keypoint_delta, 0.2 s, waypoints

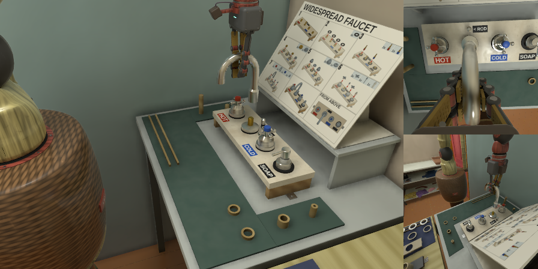R 108 345 843, 0 100 0, 33 0 -94, 15. Camera 599, 0 55 84, 100 1 0

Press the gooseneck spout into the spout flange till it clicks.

R500498500504500490497500508
